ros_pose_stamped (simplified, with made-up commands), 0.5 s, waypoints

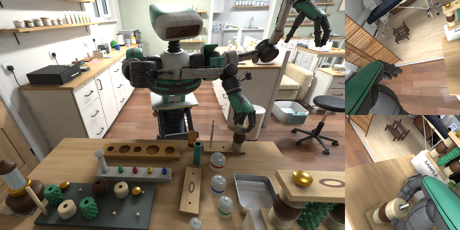R 434 208 135, 1 0 -100, 96 28 1, 41, tips 15 18 124, 24 75 126, 6 74 125, -10 42 56, -22 42 51. L 342 448 431, 0 0 -100, -95 -30 0, 96, tips 15 12 123, 21 -106 124, 4 -106 125, -13 -107 122, -28 -104 102. Base. Camera 949 -157 530, -85 13 -51, 17 99 -2
right_pose: {position: {x: 0.4337, y: 0.2078, z: 0.1349}, orientation: {x: 0.600, y: 0.800, z: 0.003, w: 0.001}}
right_gripper: {position: 0.0413}
right_thumb: {thumb_x: 0.0150, thumb_y: 0.0183, thumb_z: 0.1245}
right_index: {index_x: 0.0241, index_y: 0.0750, index_z: 0.1257}
right_middle: {middle_x: 0.0065, middle_y: 0.0744, middle_z: 0.1254}
right_ring: {ring_x: -0.0103, ring_y: 0.0424, ring_z: 0.0561}
right_little: {little_x: -0.0219, little_y: 0.0420, little_z: 0.0512}
left_pose: {position: {x: 0.3421, y: 0.4478, z: 0.4310}, orientation: {x: -0.805, y: 0.593, z: 0.001, w: 0.001}}
left_gripper: {position: 0.0960}
left_thumb: {thumb_x: 0.0151, thumb_y: 0.0120, thumb_z: 0.1231}
left_index: {index_x: 0.0211, index_y: -0.1057, index_z: 0.1242}
left_middle: {middle_x: 0.0040, middle_y: -0.1062, middle_z: 0.1253}
left_ring: {ring_x: -0.0125, ring_y: -0.1069, ring_z: 0.1215}
left_little: {little_x: -0.0281, little_y: -0.1044, little_z: 0.1022}
base: {forward: 0.0000, left: 0.0000, turn_left: 0.000}

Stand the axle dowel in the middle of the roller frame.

right_pose: {position: {x: 0.4336, y: 0.2079, z: 0.1349}, orientation: {x: 0.600, y: 0.800, z: 0.003, w: 0.001}}
right_gripper: {position: 0.0511}
right_thumb: {thumb_x: 0.0149, thumb_y: 0.0141, thumb_z: 0.1245}
right_index: {index_x: 0.0240, index_y: 0.0800, index_z: 0.1257}
right_middle: {middle_x: 0.0065, middle_y: 0.0800, middle_z: 0.1254}
right_ring: {ring_x: -0.0102, ring_y: 0.0409, ring_z: 0.0636}
right_little: {little_x: -0.0212, little_y: 0.0395, little_z: 0.0568}
left_pose: {position: {x: 0.3421, y: 0.4476, z: 0.4311}, orientation: {x: -0.805, y: 0.593, z: 0.001, w: 0.001}}
base: {forward: 0.0001, left: 0.0001, turn_left: 0.000}
